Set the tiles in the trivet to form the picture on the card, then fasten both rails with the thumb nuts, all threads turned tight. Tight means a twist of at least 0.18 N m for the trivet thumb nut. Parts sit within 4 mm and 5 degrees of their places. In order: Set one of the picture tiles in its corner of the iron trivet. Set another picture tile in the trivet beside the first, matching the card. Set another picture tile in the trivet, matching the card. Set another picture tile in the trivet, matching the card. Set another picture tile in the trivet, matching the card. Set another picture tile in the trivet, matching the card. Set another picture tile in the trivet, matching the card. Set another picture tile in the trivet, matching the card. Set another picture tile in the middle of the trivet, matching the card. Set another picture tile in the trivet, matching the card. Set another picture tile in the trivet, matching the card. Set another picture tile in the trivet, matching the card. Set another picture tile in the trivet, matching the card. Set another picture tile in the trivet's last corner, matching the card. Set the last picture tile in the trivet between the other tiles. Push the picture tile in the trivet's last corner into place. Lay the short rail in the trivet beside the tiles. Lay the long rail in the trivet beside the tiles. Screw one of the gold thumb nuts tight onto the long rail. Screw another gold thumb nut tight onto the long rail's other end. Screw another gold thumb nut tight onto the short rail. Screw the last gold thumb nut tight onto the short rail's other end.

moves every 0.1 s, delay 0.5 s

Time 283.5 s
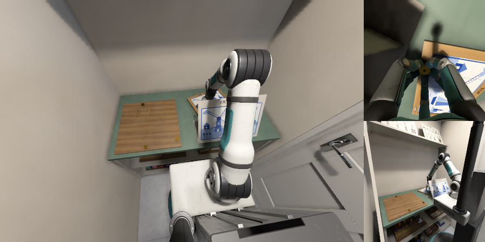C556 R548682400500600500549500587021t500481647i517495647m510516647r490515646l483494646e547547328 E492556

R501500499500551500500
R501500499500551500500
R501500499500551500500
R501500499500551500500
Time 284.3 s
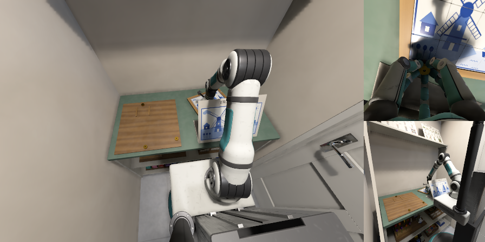C556 R548682400500600500589500454020t500482647i517495647m510515647r490515646l483494646e546547328 E492556

R500499499500521500500i483513489m485486489r503482491l518499491
R500499499500509500500i485515489m483488489r501481491l518497491
Ri485516489l519496491
R500499499500499500500i485517488m483488488r500481491l518495491
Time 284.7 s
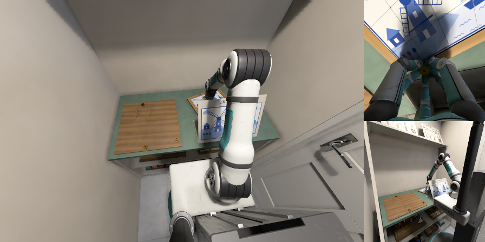C556 R548682399500600500532500405020t500482646i515491647m512512646r493516646l482498646e546547328 E492556

hold
hold
R500499499i485517489m484487488r501481491l519496491
hold
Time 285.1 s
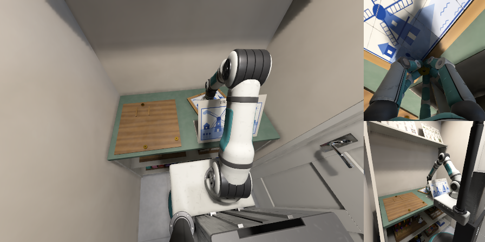C556 R548682399500600500514500401019t500482646i515491646m512512646r493516646l482498646e546547328 E492556

Rt500508496i491509495m491493495r503491496l511499496
R500497499t500501500i499500500m499499500r501499500l501500500
R500495499t500499500i500499500m501500500r500501500l500501500
R500493499i501500499l500500499
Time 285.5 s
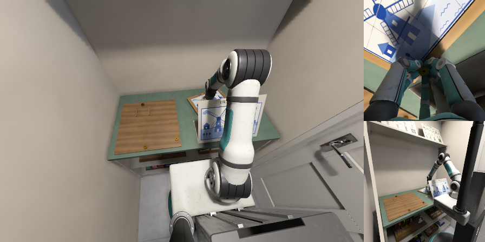C556 R548682399500600500515500401019t500482646i515493646m510513646r491516646l481496646e546547328 E492556

R500489499t500500499m500500499r499500499l500499499
R500485499t500500499i501501499m500501499r499500499l499499499
R497484499500499500500t500496500i506499500m503505500r497503500l496498500
R489486498500497500500t500492500i510498500m505508500r494506500l493496500
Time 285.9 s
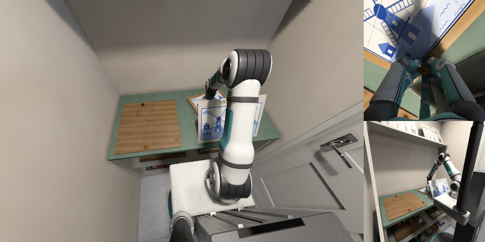C556 R548682399500600500515500401023t500480647i516491648m512514647r491517647l480496647e546547327 E492556

R478490497500490500500t500491500i511498500m506509500r493507500l492496500
R465494494500479500500i508499500
R456497489500467500500l497498500
R451499483500456500500
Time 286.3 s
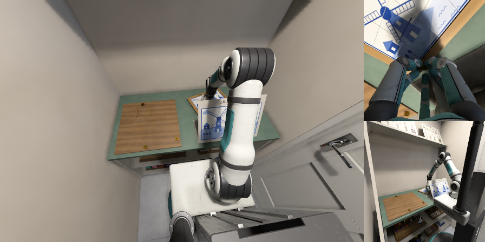C556 R548676399500600500515500401024t500479646i518492646m512515646r490518646l479495646e546544324 E492556

R451499478500450501500
R455499473500449501500
R459499471500448501500
R463499469500448500500
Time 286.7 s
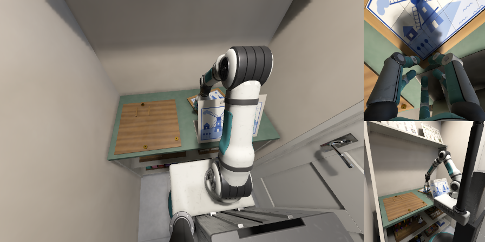C556 R533674397501600500544500410043t500471646i528490646m517523646r483524646l472492646e540542321 E492556

R466499467500448500500
R468499465499448501500
R470499462499448501500
R474499458500449501500
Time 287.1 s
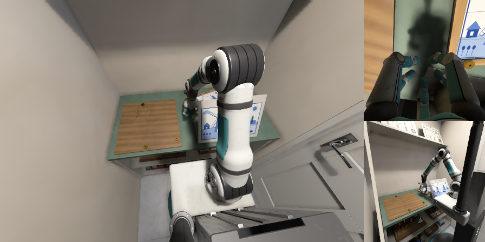C556 R513674386500600500594500467044t500470646i528490646m518524646r483525646l472491646e532539316 E492556

R481500453500449500500
R491501447499450500500
R499503450499457500500
R502508463499469501500
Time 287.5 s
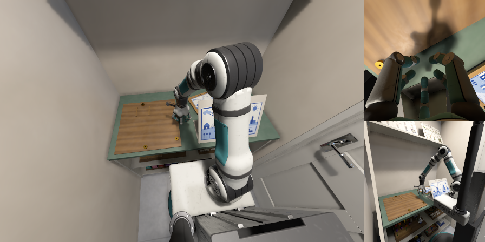C556 R499674371500600500590499544044t500470646i529490646m518524646r483525646l472491646e527536308 E492556

R502512478499480501500
R502512490499488500500
R502509497500494500500
R501504499
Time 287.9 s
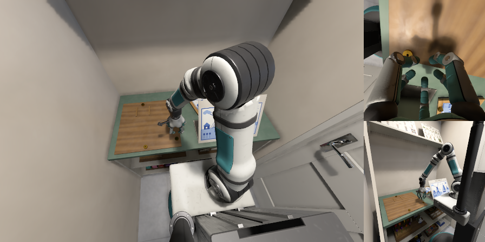C556 R493674350501600501538499593044t500470646i529490646m518524646r483525646l472491646e527531297 E492556

hold
hold
R500504499
R500510498
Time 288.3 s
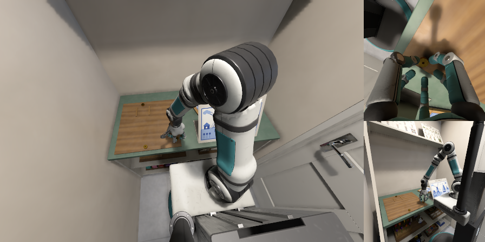C556 R494680344500600500517500599044t500470646i529490646m518524646r483525646l472491646e526532297 E492556

R501511498
R501508499500499500500t500501500i499501500m499499500r500499500l501500500
R501505500t500505500i496502500m497497500r502497500l504501500
R501503500
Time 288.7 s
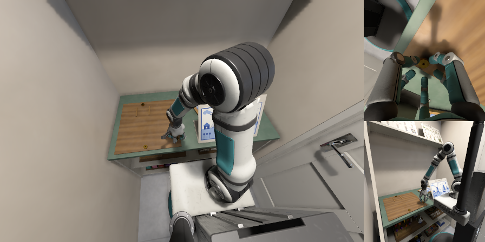C556 R494681344500600500517500599044t500470646i529490646m518524646r483525646l472491646e525532298 E492556

R501501499t500505500i496502500m497497500r502497500l504501500
Rt500505500i495501500m497496500r502497500l504501500
Rt500504500i495501500r502497500l504501500
Rt500505500i495501500m498496500r502497500l504501500
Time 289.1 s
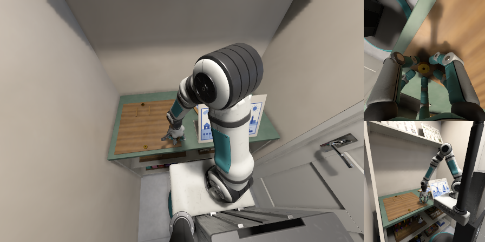C556 R494685343500600500516500599042t500472646i528491646m517523646r483524646l473491646e523534301 E492556

Rt500505500i495502500m497496500r502497500l504502500
Rt500505500i495502500m497496500r502497500l504502500
Rt500505500i495502500m497496500r502496500l504502500
R501499500t500499500i500500499m500500499l501500500
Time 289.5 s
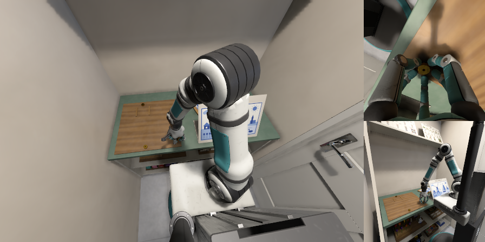C556 R494685343500600500516500599031t500478646i522493647m514519646r486520646l477492646e523534301 E492556

Rt500502499i497501499m499498499r500499500l502500499
Rt500506497i492503496m495493496r504495497l508502496
Rt500510495i486504493m492489494r507491494l513504493
Ri488504494r506492495l511504494
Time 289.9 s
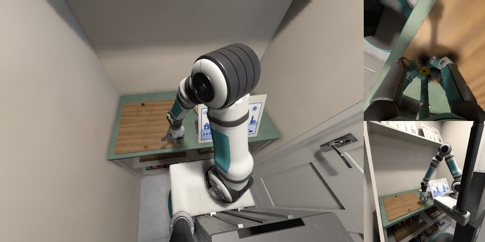C556 R494685343500600500516500599024t500482647i518494647m512516647r488517646l480494647e523534301 E492556

Ri488503494r506492495
hold
hold
R501491499
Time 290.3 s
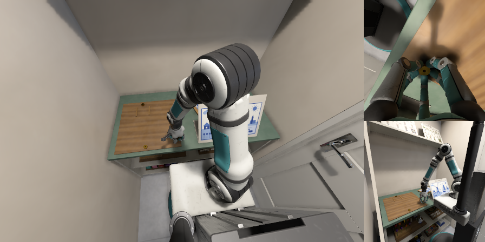C556 R494685343500600500516500599022t500483647i517495647m511516647r488516646l481494647e523534301 E492556

R502484502500499500500
R506479515500492500500
R510478532500485500500
R514483548500478500500r507492494l511504494
R517489559500472500500t500509496i486503493m492488493r508490494l513504494
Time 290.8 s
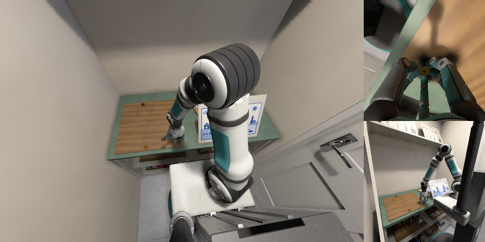C556 R494685343500600500516500599021t500484646i517495647m511516647r488516646l482494646e524533300 E492556

R519494563500467500500t500510495i485504492m491487492r509489493l514505493
R519497564500465500500t500511494i484504491m490487491r509489492l515505492
R520499563501462499500
R523499562501460499500
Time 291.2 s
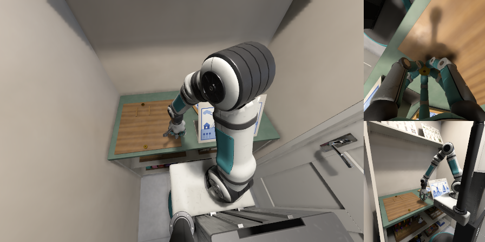C556 R496676353500600500500500600021t500484646i517495647m511516647r488516646l482494646e528533301 E492556

R528499558501460500500
R534499553501460500500
R541499547501459500500
R548499541501459500500
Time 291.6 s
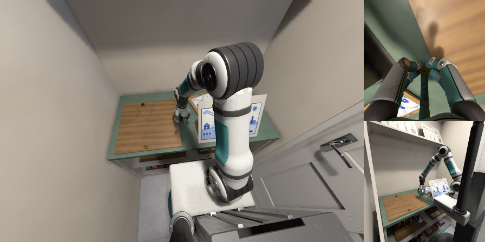C556 R504674381499600499452500588021t500484646i517494647m511515646r489516646l482495646e529540316 E492556

R554499531501459500500
R558499523501459500500
R562499515501460500500
R566500508501460499500
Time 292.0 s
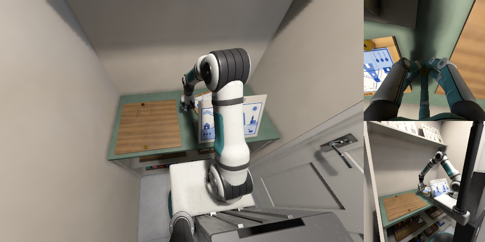C556 R517674405500600499411500545021t500484646i517494647m511515646r489516646l482495646e534549329 E492556

R567499504501461499500
R567499501501463500500
R566500500501466500500
R565501500501469499500
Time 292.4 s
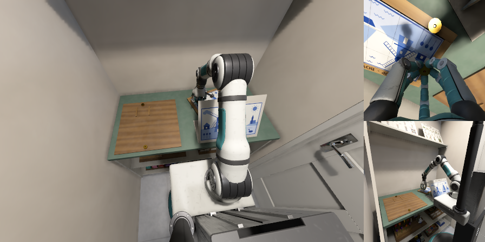C556 R540674419499600499401499485021t500484646i517494647m511515646r489516646l482495646e545555335 E492556

R556501500500475499500
R543502500500482500500
R527503499500489500500
R514505499500494499500
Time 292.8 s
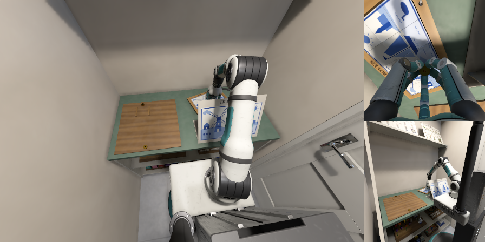C556 R569674421499600500425499434021t500484646i517494647m511515646r489516645l482495646e557557336 E492556

R505503499501497499500
R501501499
hold
hold
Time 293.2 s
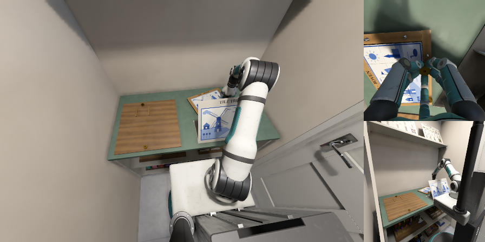C556 R591676421499600500451499413021t500484646i517494647m511515646r489516645l482495646e566562337 E492556

hold
Ri484505491m489488492r508489493l515504492
R499499499
hold
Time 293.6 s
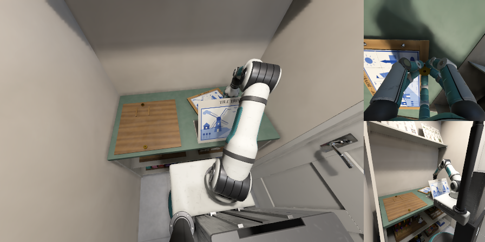C556 R594677421500600500455500411021t500484646i517494647m511515646r489516645l482495646e567562337 E492556

R499499499t500510495i485505492m490488492r508490494l514504492
Rt500507496i489504494m492491494r506493496l510504494
Ri489503494
Rm493491494
R500500499
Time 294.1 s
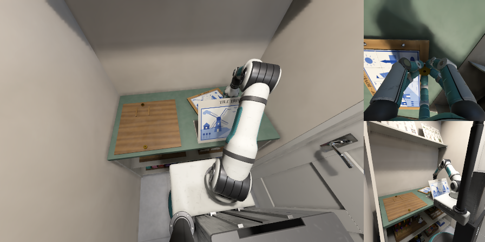C556 R593677421500600500455500411021t500484646i517495647m511515647r488516646l482494646e567562337 E492556

R500502499
R500504499
R500505499
R500505499
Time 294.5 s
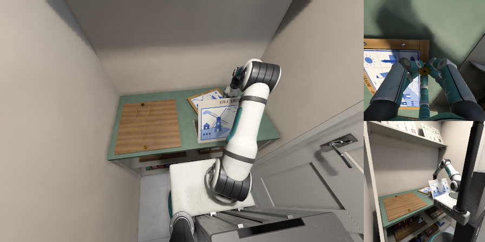C556 R593677421500600500454500411021t500484646i517495647m511516647r488516646l482494646e567562337 E492556

R500504499
R500503499
R500503499
R500502499
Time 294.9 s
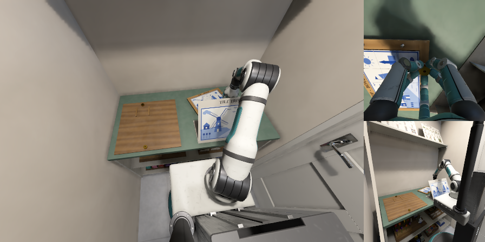C556 R593679421500600500454500411021t500484646i517495647m511516647r488516646l482494646e567563338 E492556

hold
R500499499i488503494m493490494r508492494l512504494
hold
hold
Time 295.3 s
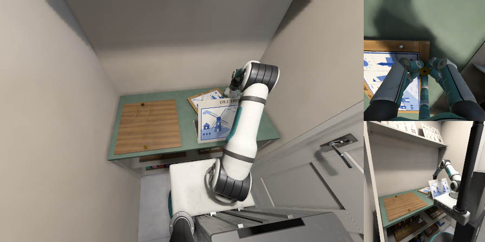C556 R593681421500600500454500411021t500484646i517495647m511516647r488516646l482494646e567564339 E492556

R500499499500516500500m492490494
R500499498500534500500t500508496i487503493r508491494l513505494
R500499498500544500500t500509496i487504493m491490493
R500499498500549500500t500511494i484505491m489488491r509488492l516505491
R500499498500551500500t500512494i483506490m488486490r510487491l517505490
R500499498500551500500i482506489r510486490l518505489
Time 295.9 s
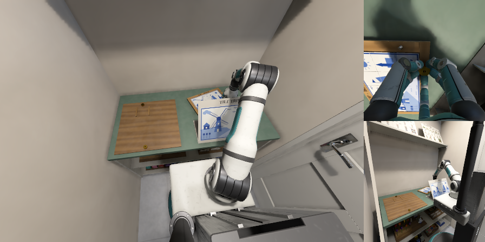C556 R593682421500600500452500412021t500483646i517495647m511515646r489516646l481494646e567564339 E492556

R500499498500551500500
R499499498500552500500m487485490
R499499498500552500500
R499499498500551500500
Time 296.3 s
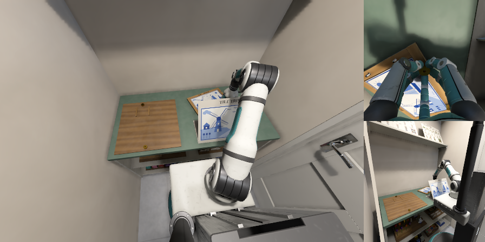C556 R593682421500600500407500462021t500484646i517494647m511515646r489516646l482495646e567564339 E492556

R499499498500551500500
R499499498500551500500
R499499499500552500500
R499499499500552500500
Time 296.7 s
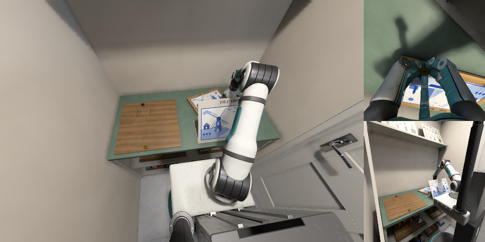C556 R593682421500600500408500538020t500484646i516495646m511515646r489516646l482494646e567564338 E492556

R499499499500551500500l517507490
R499499499500551500500
R499499499500552500500
R499499499500552500500
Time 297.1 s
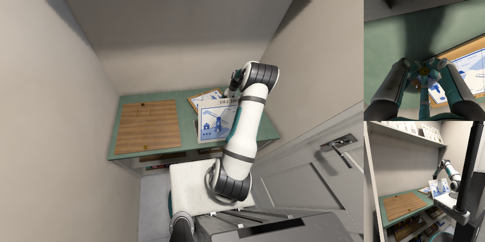C556 R593682420500600500460500592021t500484646i516495646m511515647r489516646l482494646e567564338 E492556

R499499499500551500500
R500499500500551500500
R500499500500552500500
R500499500500552500500
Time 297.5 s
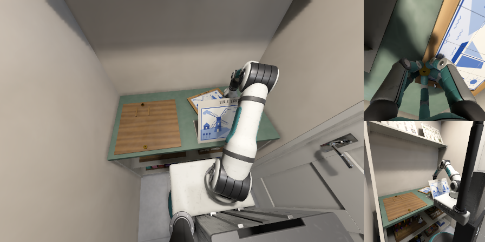C556 R592682420500600500536500593021t500484646i517495646m511515647r489517646l482495646e567564339 E492556

R500500499500551500500m486486489r510485491l517505490
R500500499500551500500
R500499499500552500500
R501499499500552500500
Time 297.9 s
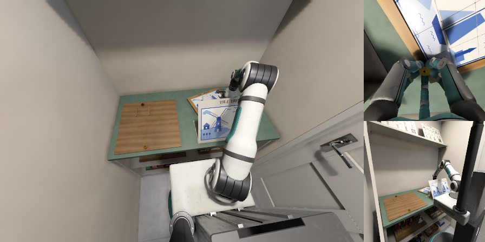C556 R592682421500600499591500541021t500484646i517495646m511515647r489517645l482495646e567564339 E492556

R501500499500551500500
R501500499500551500500
R501499499500552500500
R500500498500552500500
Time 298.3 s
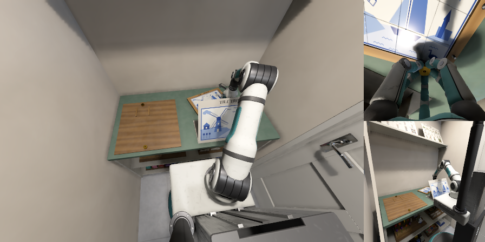C556 R592682421500600500594500465020t500484646i517495646m511515647r489516646l482494646e567564339 E492556

R500500498500544500500t500507497i490503495m492492495r506492495l510504495
R500500498500529500500t500501500i499500500m499499500r501499500l501500500
R500499498500508500500t500499500i501500500m500501500r500501500l499500500
R499499498500483500500m500501500r500501500
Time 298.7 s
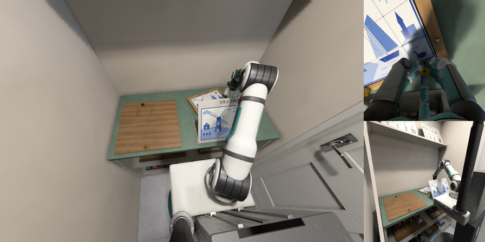C556 R593682421500600500542500409020t500484646i517495646m511515647r489516646l482494646e567564339 E492556

R499500498500464500500t500500499i500500499m500501499r500501499l500500499
R499500498500454500500t500500499i500500499r499501499l499500499
R499499498500449500500t500497499i503498499m503503499r497504499l496499499
R499499498500448500500t500493499i506497499m504504500r496505500l494498500
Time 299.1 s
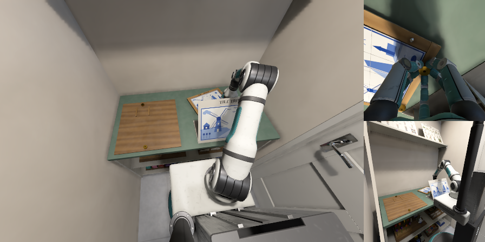C556 R593682421500600500489500401022t500483647i518494647m512516647r488517646l481494647e567564339 E492556

R500499499500449500500t500493499r497504501l495499501
R500498500500449500500t500495500i503499501l498500501
R500499500500448500500t500499500i501500501r500500501
R500499499500448500500t500501500r501499500
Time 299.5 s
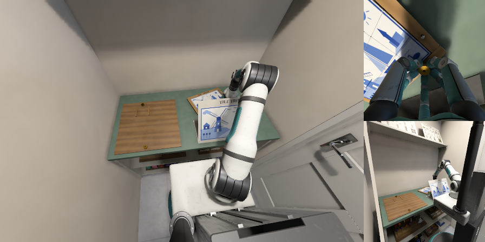C556 R593682421500600500543500410025t500480647i519494647m512517646r487518645l480493646e567564339 E492556

R500499499500449500500
R500498499500449500500r501499500
R500499499500449500500
R500499499500449500500
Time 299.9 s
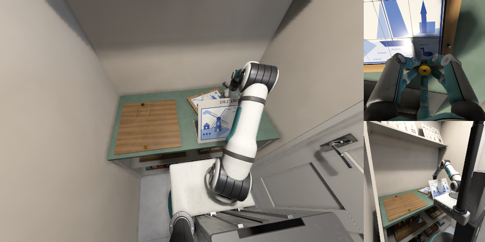C556 R593682421500600500594500466037t500473646i525492646m515520646r484522646l475492647e567564339 E492556

R500499499500448501500
R500499500500448501500
R500499499500449500500
R500499499501449500500
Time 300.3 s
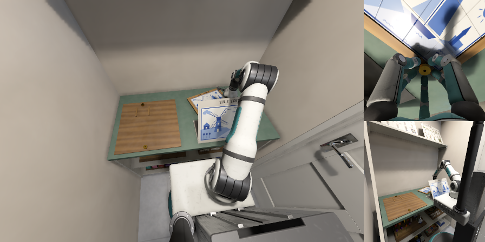C556 R593682421500600500591500542036t500474646i524492647m515520647r485521646l476492647e567564339 E492556

R500499499501449500500
R500499499500449500500
R500499499500448500500
R500499499500448500500
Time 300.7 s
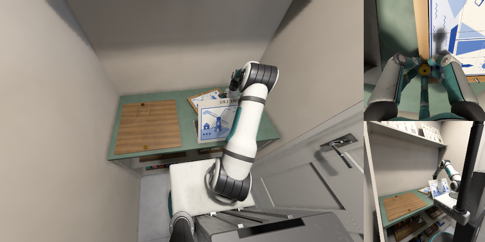C556 R593682421500600500535501594035t500474646i524492647m515520647r485521646l476492647e567564339 E492556

R500499499500449500500
R499499499500449500500
R499499499500449500500
R500499499500448500500
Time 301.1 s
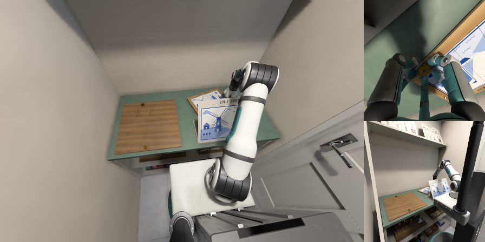C556 R593682421500600500460500592035t500474646i524492647m515520647r485521646l476492647e567564339 E492556

R500499499501448500500
R500499499501449500500
R500499499500449500500t500501500i498501500m499499500r500499500l502500500
R500499499500449500500t500504500i495502500m497496500r502496500l505501500
